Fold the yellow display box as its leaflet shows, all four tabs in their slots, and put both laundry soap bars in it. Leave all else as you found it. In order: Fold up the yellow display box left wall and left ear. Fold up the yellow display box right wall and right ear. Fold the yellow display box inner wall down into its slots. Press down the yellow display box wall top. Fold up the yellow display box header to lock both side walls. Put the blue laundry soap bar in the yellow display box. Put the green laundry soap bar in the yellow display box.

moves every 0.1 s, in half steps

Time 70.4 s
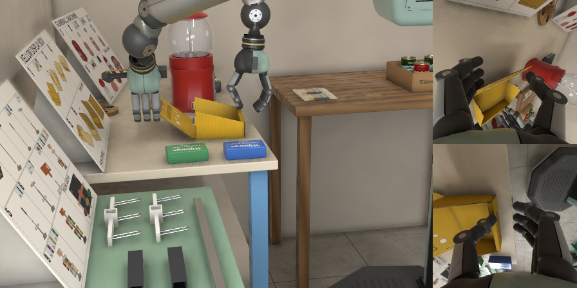C518 R524602642491600496599509507029t500476645i523523646m500522647r477523646e536502712 L459590616494574567494433574076t500548645i523454646m500454647r477453647e531508539

Rt500491503 L537458510
L541460510
L542466508
L540476506r500502499
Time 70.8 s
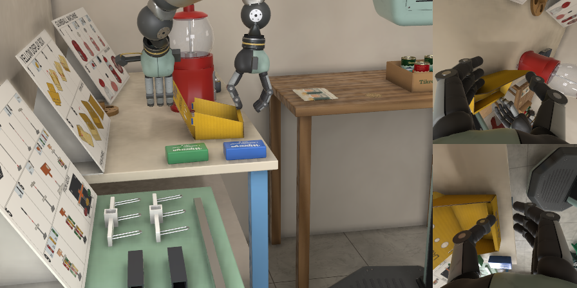C518 R524602642491600496599509507030t500474645i523523646m500522647r477523646e537502712 L467581618494574566494433574076t500548645i523454646m500454647r477454647e535503531

R502516502t500493503 L536482504r500502499
L530486504
L524490503
L514496501
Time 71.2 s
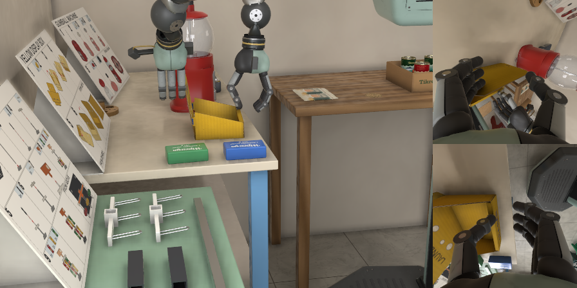C518 R524602642491600496599509507030t500475646i523523646m500522647r477523646e536502712 L474578619494574567494433574076t500548645i523454646m500454647r477455646e537502525

Rt500494502
Lr500499500
Lr500499501
hold
Lr500499501
hold
L500500502
Rt500494501
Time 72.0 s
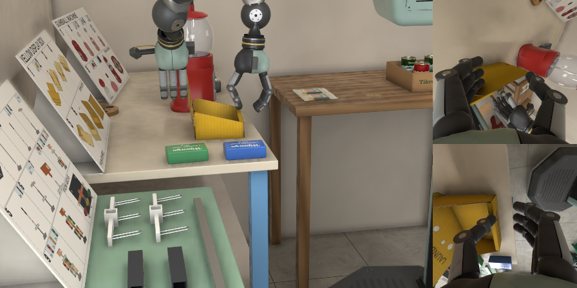C518 R524602642491600496599509507030t500475645i523523646m500522647r477523646e536502712 L475578619494574567494433574076t500548645i523454646m500454647r477454647e537502525

Rt500495501
hold
Lr500500499
L502498504500502500500
Rt500496502 L506496508500506500500
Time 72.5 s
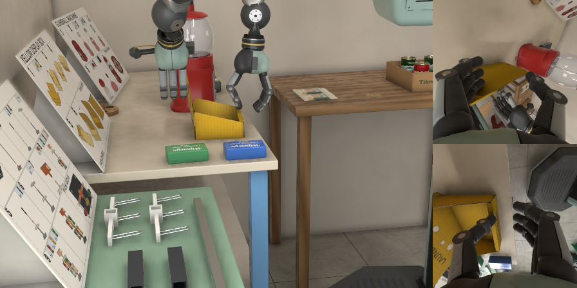C518 R524602642491600496599509507030t500475644i523523646m500522647r477523646e536502712 L475578619495574567495433574076t500548645i523454646m500454647r477454646e537502526

L512496509500506500500
L516496507
L516498503
L514498501
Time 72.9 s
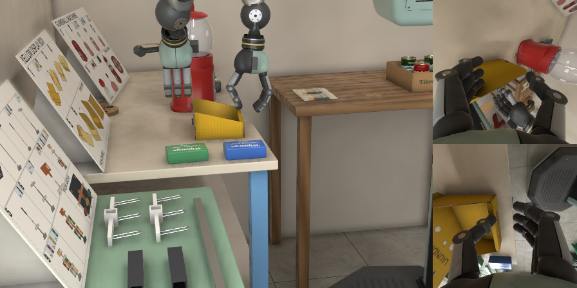C518 R524602642491600496599509507030t500475644i523523646m500522647r477523646e536502712 L478578621496574567496433574076t500548645i523454646m500454647r477454646e537501525

Rt500497502 L512498501
L510498501
L508498502r500501501
hold
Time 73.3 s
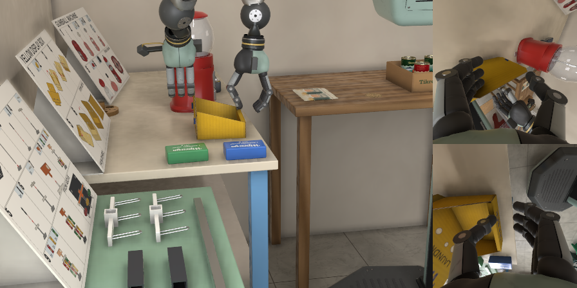C518 R524602642491600496599509507029t500476644i523523646m500522647r477523646e536502712 L480577621496574567496433574076t500548645i523454646m500454647r477453646e538501524

hold
hold
R504492502 L485490489t500504500i500496500m500496500r500497500
R504466502 L475476473t500507500i500492500m500493500r500492500
R502438500t500499501e504454504 L484458453496494500500t500510500i500490500m500490500r500489500
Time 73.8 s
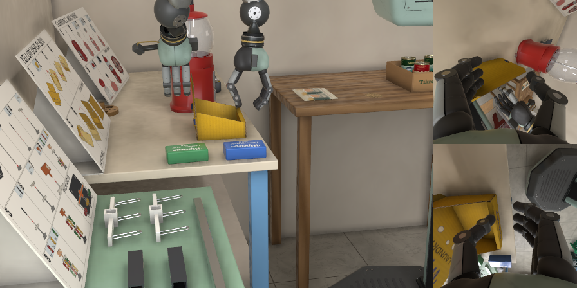C518 R524599642493600496599508507032t500473646i523523646m500523647r477523646e537501712 L476575618497574567496433574081t500550645i523451647m500451647r477451647e538500524

R502422508t500502499e508430506 L505450440494484498500i500492500m500492500e526468463
R488436537e518440529 L529470446488470495500
R472462570502500496500e525466551 L544498462482458491500t500503500
R461484596502500494500 L549516473477452489500
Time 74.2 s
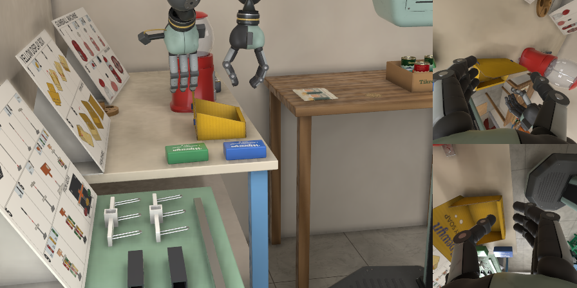C518 R522587647493600497599507508031t500474646i523523646m500523647r477523646e540489719 L480569607488579560481439577096t500557645i523444647m500444647r477443647e545495514

R457492598502500496500 L545516478477450489500
R473498561502500498500t500501500 L547516478479450489500
R493500518 L549516475479452489500
L549516471477452489500
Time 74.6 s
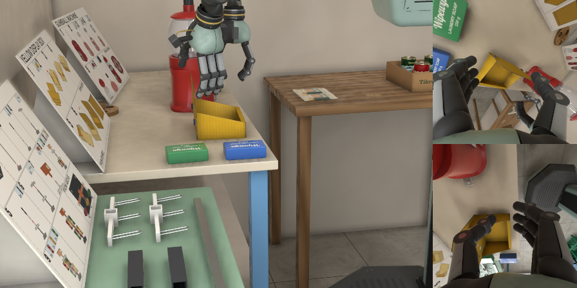C518 R515586664497600498600504507030t500475645i523523646m500523647r477523646e545488728 L491574600475590536444456570097t500558645i523444647m500444647r477443647e547493512

R504498498 L547518474477452489500
L547518476479450489500
L547516476479450489500
R502500500 L547516476481450487500e472476549
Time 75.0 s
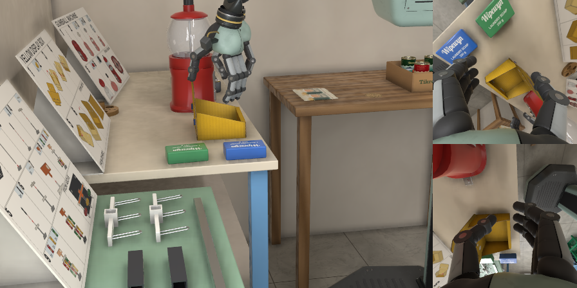C518 R515586664496600498600504508029t500476645i523523646m500523647r477523646e545488728 L501578594474596512418472550097t500558645i523444647m500443647r477443647e542490518

L547518476483450483500e475462553
L545518474485450481500e480458549
L545518472489450481500e488460543
L545518472491450478500e492472530
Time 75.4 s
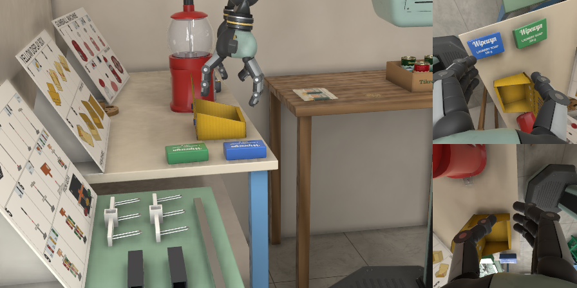C518 R515586663496600498600504508029t500476645i523523646m500523647r477523646e545488728 L511582587486599493402488517097t500558645i523444647m500443647r477443647e539481528

L543520472493452478500e493486520
L533540476495464484500e491502516
L521556483497478490500e489522511
L509540490
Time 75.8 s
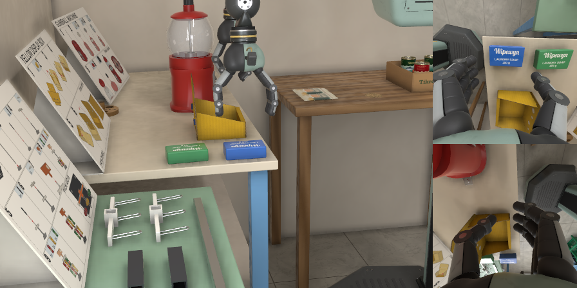C518 R515586663496600498600504508029t500476645i523523646m500523647r477523646e545488728 L518591582501599488401500490097t500558645i523444647m500443647r477443647e537482532

hold
L504500500
L504498502500500500500
hold
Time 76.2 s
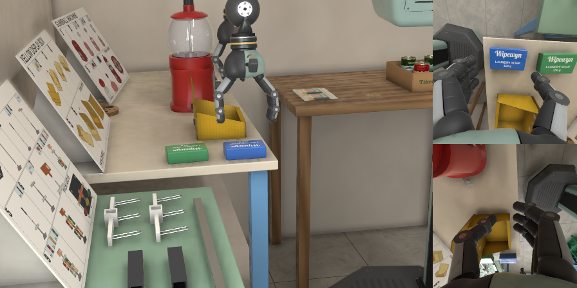C518 R515586663496600498600504508029t500476645i523523646m500523647r477523646e545488728 L518593582502599488401500489097t500558645i523444647m500443647r477443647e537483531

hold
hold
L498530496t500503500i500497500m500497500r500497500
L496558494500498500500t500507500i500493500m500493500r500494500
